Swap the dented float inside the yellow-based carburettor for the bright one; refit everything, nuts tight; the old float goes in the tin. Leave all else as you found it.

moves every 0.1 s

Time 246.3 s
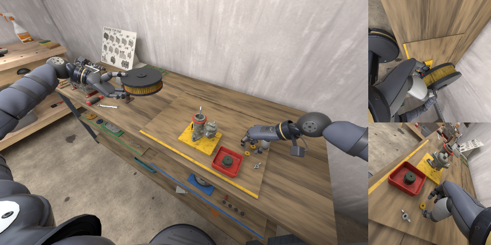C546 R569621327500600500417500556019t515523625i515571625m507543574r490541566l479539560e633558250 L443573377598484509484401498042t515481624i521424625m504424625r487425622l472428610e377565293

R500499500
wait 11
Li501512498
Lt498479495
hold
Lr500503500
hold
Lt499479495
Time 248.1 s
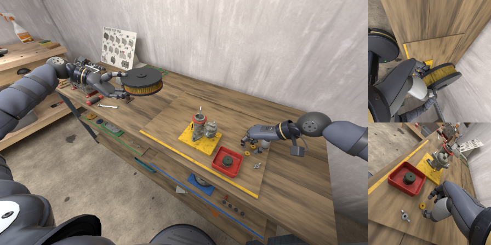C546 R569621327500600500417500556019t515523625i515571625m507543574r490541566l479539560e633558250 L443573377598484509484401498042t515481624i522424625m504424625r487425622l472428610e377565293

Lr500504499
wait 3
Li499511498
hold
R501508499
R501518499e499504502
R501521499e498504504
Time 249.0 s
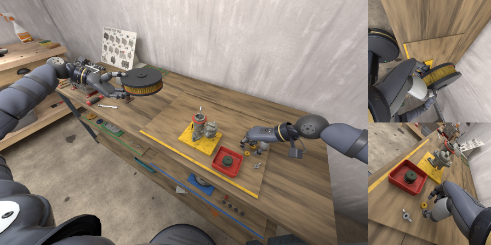C546 R569625327500600500417500556019t515523625i515571625m507543574r490541566l479539560e633559251 L443573377598484509484401498042t515481624i521424625m504424625r487425622l472428610e377565293

R500518499
R500512499
hold
R500500499
hold
